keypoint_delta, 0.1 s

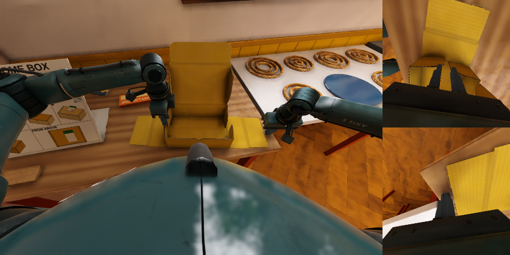R 320 477 319, 5 98 18, -100 5 4, 0. L -98 414 334, 1 100 0, 2 0 100, 22. Base. Head 3 55. Camera 490, 0 81 58, 100 0 0

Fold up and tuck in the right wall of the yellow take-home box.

R486508503505500498496500498 L500518503498501495498498487 B500500500
